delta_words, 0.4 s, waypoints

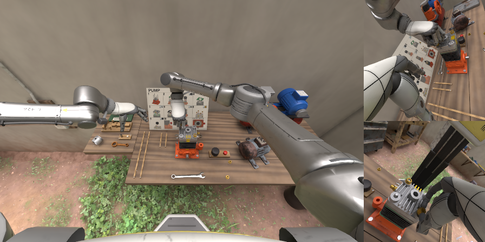R -4 557 454, 0 100 -1, 4 -1 -100, 3, tips 17 37 123, 24 64 124, 7 49 68, -11 46 60. L -232 501 413, 0 100 0, -79 0 -62, 104, tips 9 10 133, 25 -111 135, 7 -113 136, -11 -113 132. Base. Head 0 49. Camera 781, 0 75 66, 100 0 0

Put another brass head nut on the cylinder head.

R down 4 tipaway 0 close 3t502520491i498481489m500499500r500499500 L right 0 cw 1 close 1t500499500i500499500m500500500r500500500 B500501500
